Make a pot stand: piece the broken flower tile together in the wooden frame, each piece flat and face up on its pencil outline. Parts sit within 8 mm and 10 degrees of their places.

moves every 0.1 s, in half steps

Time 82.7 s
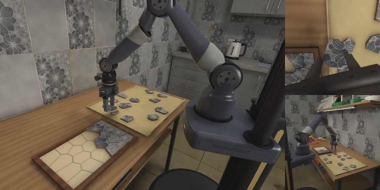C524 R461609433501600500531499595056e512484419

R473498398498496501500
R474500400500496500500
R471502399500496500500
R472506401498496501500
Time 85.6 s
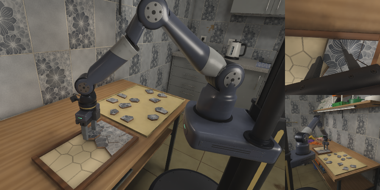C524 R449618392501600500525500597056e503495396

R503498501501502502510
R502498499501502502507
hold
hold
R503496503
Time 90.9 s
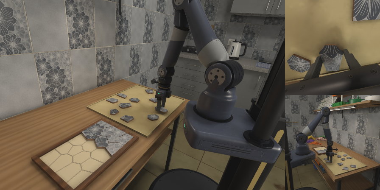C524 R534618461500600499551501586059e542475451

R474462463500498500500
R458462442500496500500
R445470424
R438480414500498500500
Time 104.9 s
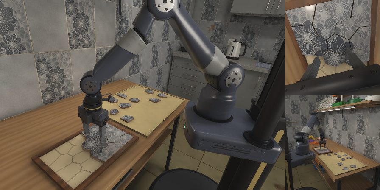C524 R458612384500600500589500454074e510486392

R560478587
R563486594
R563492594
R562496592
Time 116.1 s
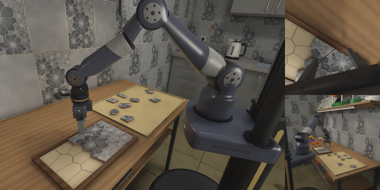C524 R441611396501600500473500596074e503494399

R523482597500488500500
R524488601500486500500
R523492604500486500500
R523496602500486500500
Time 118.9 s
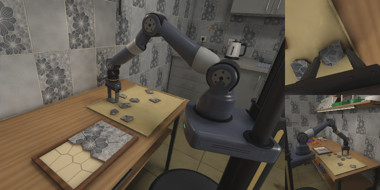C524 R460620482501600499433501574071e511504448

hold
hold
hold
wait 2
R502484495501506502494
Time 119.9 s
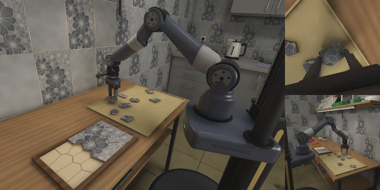C524 R460614477500600500446501584061e513497444

R503476448500536500500
R501484445500536500500
R502488442500538500500
R502490442500538500500
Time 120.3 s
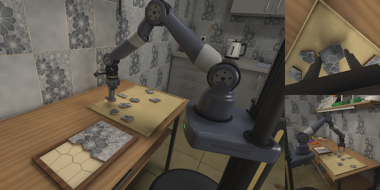C524 R460610466501600500468500595061e513491437

R503490444498536501500
R502494442498538501500
R502496442500538500500
R502498442500538500500
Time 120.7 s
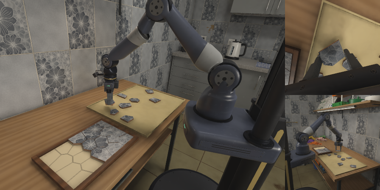C524 R460609454500600500496500600061e513488430

R503496444500536500500
R502498442500536500500
R502498442500536500500
R502498442498538501500
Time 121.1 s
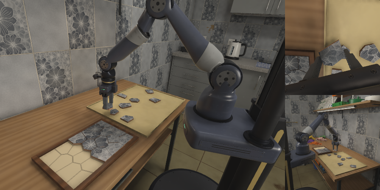C524 R460609441501600500523500597061e512485423

R503498444498538501500
R503498444500536500500
R502498442500536500500
R501500440500538500500
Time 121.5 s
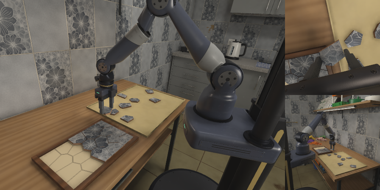C524 R460609427501600500553500585061e512484416

R503500444500538500500
R503498444498538501500
R502498442498538501500
R502498442500536500500
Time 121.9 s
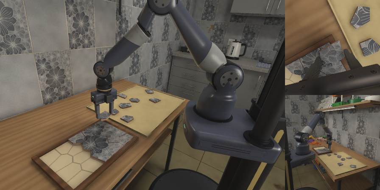C524 R460609416501600500572500569061e512483409

R502498442500536500500
R502498442500538500500
R503498444500538500500
R503498444501536502500
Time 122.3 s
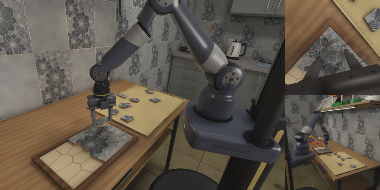C524 R460609402501600500590499543061e512483402

R503498444499536503500
R503498444498538501500
R503498444500538500500
R502498442500538500500
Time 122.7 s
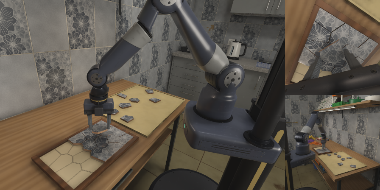C524 R460609389501600500599499516061e512483395

R502498442500538500500
R501500445498536501500
R501500445498536501500
R503500444500538500500
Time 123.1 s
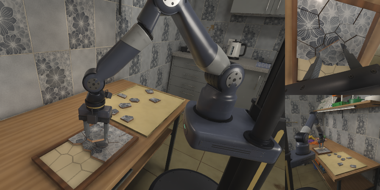C524 R460609377501600500599499488061e512484388

R505502443500538500500
R503504444500536500500
R501504445500536500500
R501506445498538501500
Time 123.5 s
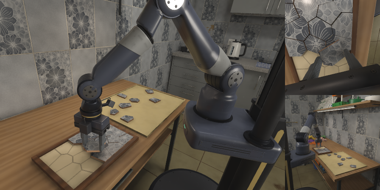C524 R460610364501600501592499461061e512486380

R503512448498538501500
R502518457500534500500
R504520470500530500500
R501512484499518503500
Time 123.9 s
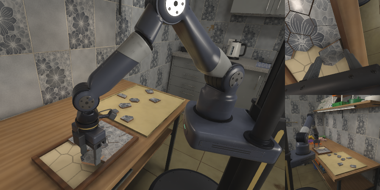C524 R461614354501600500579499439061e511490375

hold
R503500501500500500500
hold
hold
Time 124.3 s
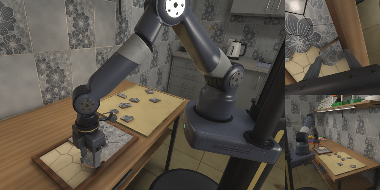C524 R461615354501600500577500437061e511491374

R501504502
R501510502
R501518502
R501520502
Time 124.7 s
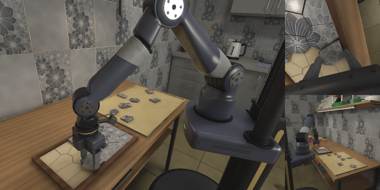C524 R460617354501600500577500437061e510492374

R505514502
hold
R505500502
hold
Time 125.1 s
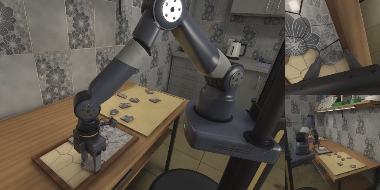C524 R461619354501600500577500437061e509493373

hold
R503500503500500500510
R503500503500500500507
hold
hold
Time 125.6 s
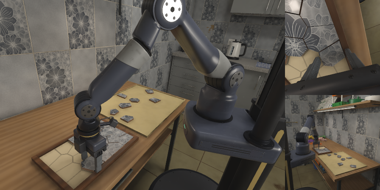C524 R461619354501600500578500437068e509493373

R502490504500498500500
R503478507500492500500
R504466522500484500500
R503460545500474500500
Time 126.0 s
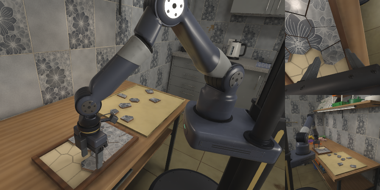C524 R461615356501600500581500442068e511490375

R506462570500466500495
R505472583500464500500
R507480592500464500500
R509488595500464500500
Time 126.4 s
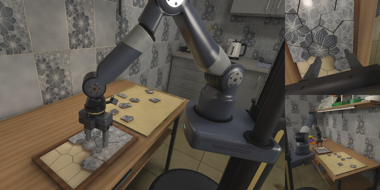C524 R462609373500600500594500465063e513483386

R509494595500464500500
R508496598500464500500
R507498596502466499500
R508498598502464499500
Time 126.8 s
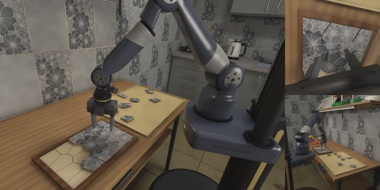C524 R464608394501600500600499491063e513481397

R507498596500464500500
R507498596500464500500
R507500596500464500500
R509502595500464500500
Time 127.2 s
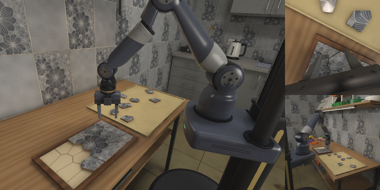C524 R465608412501600500599500515063e514481410

R508504593502464499500
R507508596502464499500
R507516592500464500500
R508526584500464500500
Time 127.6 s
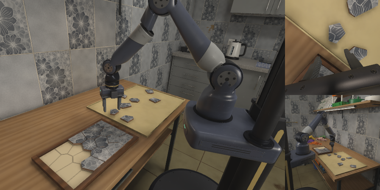C524 R466611435501600499590500544063e514483422

R506532566500464500500
R503534540500466500500
R501526517503476501500
hold
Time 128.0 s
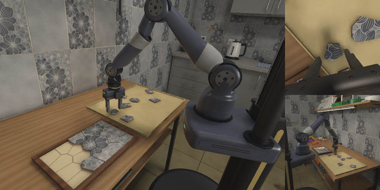C524 R467618445501600499577500564063e511489428

R502502499500498500500
hold
hold
R502506499
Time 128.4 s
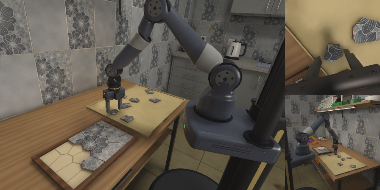C524 R467618445501600499576500565063e511489428

R502514499
R500512500
hold
hold
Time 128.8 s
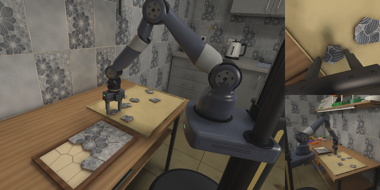C524 R467620445501600499576500565063e510491429

R503498501500500500485
hold
hold
hold
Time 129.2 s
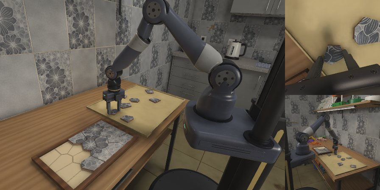C524 R467620445501600499576500565053e510491429

R502496499
R500486496500504500494
R499472489500506500500
R492460468501506502500
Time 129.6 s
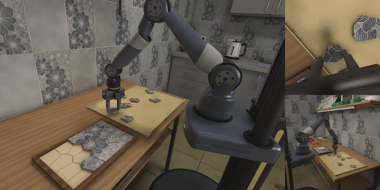C524 R466616443501600500578500562053e511489428

R485456448501506502500
R477464425500506500500
R471474408499506498500
R466482397500506500500
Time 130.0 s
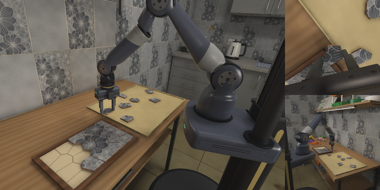C524 R460610426501600500581499559053e512484417

R468490396500506500500
R468494396498506501500
R467498399498506501500
R467500399498506501500
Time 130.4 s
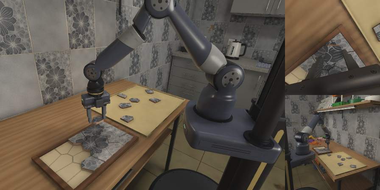C524 R453609403501600500584499555053e509486404

R468500398500506500500
R468502398500506500500
R468504398499506503500
R470510406499506503500
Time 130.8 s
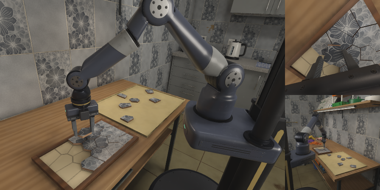C524 R445610381501600500586499551053e506491392

R474516419500504500500
R483520444500506500500
R490520469498506501500
R496512486
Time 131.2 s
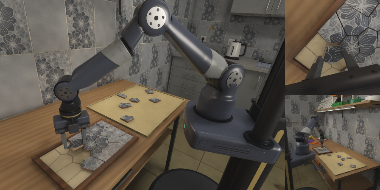C524 R442615370501600500588499548053e503499384

hold
R503498501
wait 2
R501502502
R501508502
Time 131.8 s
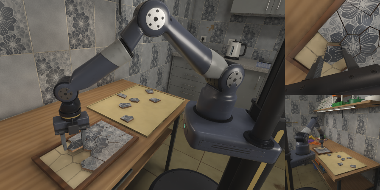C524 R441615370501600500588499548053e502499384

R501514502
R502514504
R503510503
R503502503
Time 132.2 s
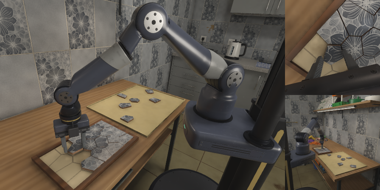C524 R441618370501600500588499548053e501501384

hold
hold
R501498502500500500510
R501498502500500500507
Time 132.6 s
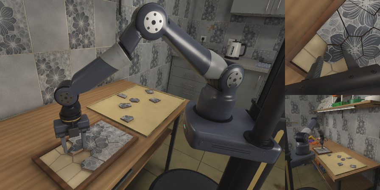C524 R441618370501600500588499548059e501501384

hold
R503498501
R503496503
R505484506500496500500
R508472514500488500500
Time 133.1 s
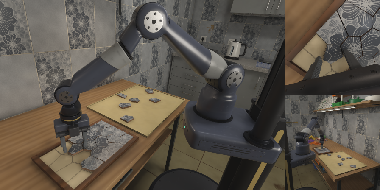C524 R442617370501600500587499549060e502500384

R518464534500476500500
R525464555500466500511
R533470571500462500500
R537480580500462500500
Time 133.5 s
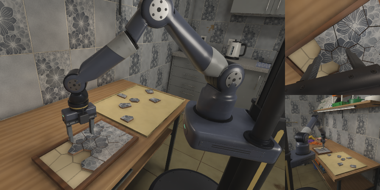C524 R445611379501600500576499565070e506492390

R538486582500462500500
R538490584500462500500
R539494585500462500500
R539498585500462500500
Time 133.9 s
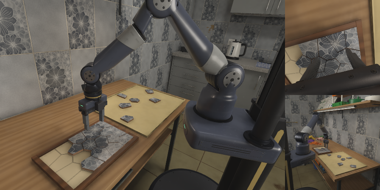C524 R454608399501600500552500585071e509485400

R539498585500460500500
R538498582500460500500
R538498584500462500500
R538500584502462499500
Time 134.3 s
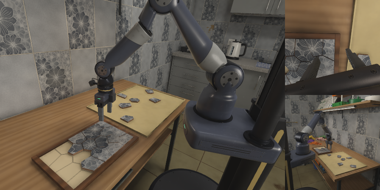C524 R461608415500600499528501596071e513482411

R538500584502462499500
R538498584500460500500
R539498581500462500500
R538498584502462499500
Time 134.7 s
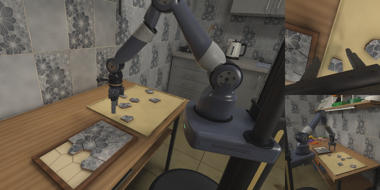C524 R471608435500600499496501600071e517480421

R538500584502462499500
R538500584500460500500
R538498582500462500500
R539498585500462500500
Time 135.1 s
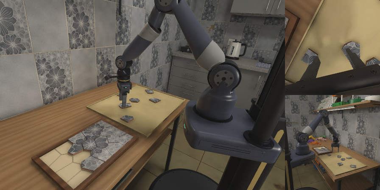C524 R479608453500600499468501595071e521479432

R539502585502460499500
R538504584502460499500
R539508581500462500500
R538512582500462500500
